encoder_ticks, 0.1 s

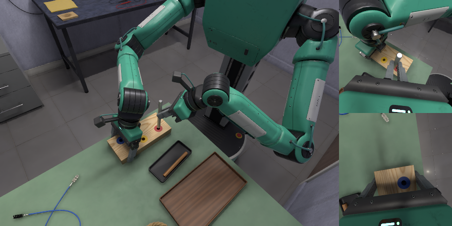R joints 61 14 -63 77 -138 91 61, 719 -58 18, 31 -5 -95, -16 -99 0, 100. L joints 44 23 -42 113 -124 80 -15, 575 0 129, 31 -62 -72, -94 -29 -15, 11. Torso joints 583. Camera 890 259 617, -52 -38 -76, -65 76 7
2742,2211,1333,2929,473,3089,2743,100,2546,2309,1569,3338,640,2961,1876,11,583

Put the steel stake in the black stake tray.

2742,2210,1334,2929,474,3089,2742,90,2569,2327,1544,3347,622,2957,1805,0,583
